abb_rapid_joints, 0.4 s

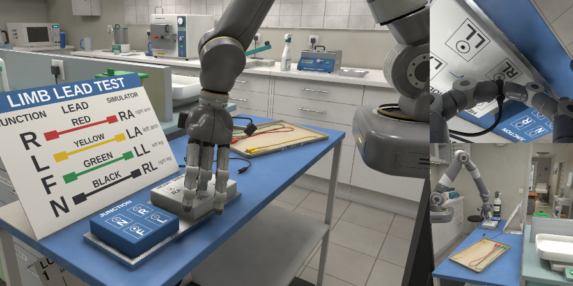R joints 0 25 24 126 -23 26 -83, 496 184 70, 14 12 -98, -37 93 6, 5, tips 0 -17 158, 30 94 176, 0 12 160, -30 94 176. Torso joints 790. Base. Camera 299 857 409, 22 -92 -33, -97 -24 1
MoveAbsJ [0.2,24.6,23.6,125.8,-23.1,25.8,-82.8], vmax, fine, tool0;
g_MoveTo 4.8;
Set_thumb [0.0,-16.6,157.6];
Set_index [30.3,94.2,176.4];
Set_middle [0.0,11.5,160.2];
Set_ring [-30.3,94.4,176.1];
Set_torso [790.0];
Set_base [0.0,0.0,0.0];

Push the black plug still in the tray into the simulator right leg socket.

MoveAbsJ [-0.2,25.1,23.3,125.7,-23.3,25.4,-82.4], vmax, fine, tool0;
g_MoveTo 0.0;
Set_thumb [0.0,-4.5,150.9];
Set_index [30.3,94.9,176.7];
Set_middle [0.0,-8.9,147.0];
Set_ring [-30.3,94.6,175.9];
